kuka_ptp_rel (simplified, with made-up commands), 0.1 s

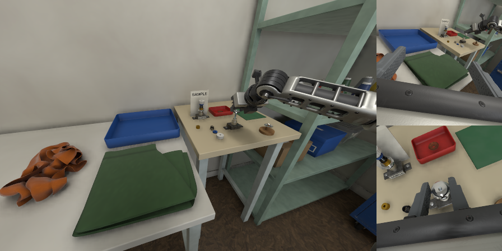R joints 112 79 -100 112 -122 67 55, 525 -416 96, 74 -22 -63, -28 -96 0, 32. L joints -16 44 65 143 -58 67 -17, 290 257 183, 64 -76 -7, -76 -65 2, 110. Torso joints 240. Base. Camera 125 -33 299, 81 -32 -49, -36 -93 0

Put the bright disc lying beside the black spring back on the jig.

R: PTP_REL {A1 -0.92, A2 0.29, A3 -0.36, A4 0.33, A5 -0.94, A6 -0.87, A7 0.69}
R: GRIP(29.4)
L: PTP_REL {A1 0.01, A2 0.05, A3 -0.04, A4 0.01, A5 -0.03, A6 -0.04, A7 0.03}
